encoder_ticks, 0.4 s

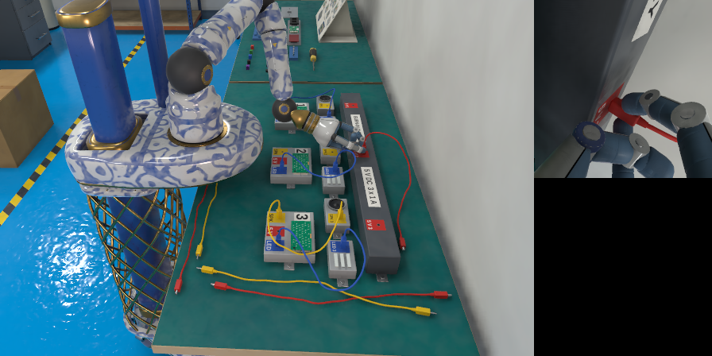R joints -66 67 -30 134 46 -54 38, 513 85 76, 90 -24 -37, 34 -17 93, 19, tips 0 28 101, 12 1 144, -10 6 144. Torso joints 589. Base. Camera 309 -985 780, -5 79 -61, 100 6 -2
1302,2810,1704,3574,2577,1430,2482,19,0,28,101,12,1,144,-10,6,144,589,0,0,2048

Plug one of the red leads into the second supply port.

1304,2813,1706,3571,2575,1432,2482,40,0,28,102,25,10,144,-24,14,144,589,0,0,2048
